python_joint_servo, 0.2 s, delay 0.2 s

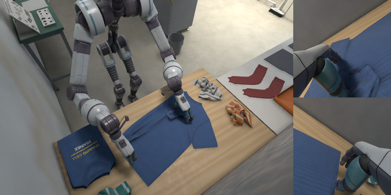R joints 49 35 -12 92 30 -72 13, 820 -402 895, 8 -1 -100, 100 -3 8, 52, tips 21 22 153, 30 94 155, 6 95 154. L joints 47 16 -32 101 2 -79 37, 767 67 828, 10 0 -99, -99 -5 -10, 119, tips 21 12 152, 30 -129 154, 6 -131 154. Torso joints 490. Base. Camera 1143 -495 1971, -46 32 -83, 57 82 0
right.servo_j([0.861, 0.612, -0.204, 1.611, 0.525, -1.252, 0.233])
right.gripper.move(0.052)
right.move_thumb(0.021, 0.022, 0.153)
right.move_index(0.030, 0.094, 0.155)
right.move_middle(0.006, 0.095, 0.154)
left.servo_j([0.826, 0.274, -0.564, 1.760, 0.037, -1.379, 0.651])
left.gripper.move(0.119)
left.move_thumb(0.021, 0.012, 0.152)
left.move_index(0.030, -0.129, 0.154)
left.move_middle(0.006, -0.131, 0.154)
torso.move(0.490)
base.move(0.000, 0.000, 0.000)

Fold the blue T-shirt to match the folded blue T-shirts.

right.servo_j([0.862, 0.611, -0.204, 1.609, 0.526, -1.252, 0.232])
right.move_thumb(0.022, 0.022, 0.153)
left.servo_j([0.836, 0.270, -0.563, 1.741, 0.043, -1.371, 0.646])
left.gripper.move(0.117)
left.move_thumb(0.021, 0.008, 0.153)
left.move_index(0.030, -0.130, 0.154)
left.move_middle(0.006, -0.130, 0.155)
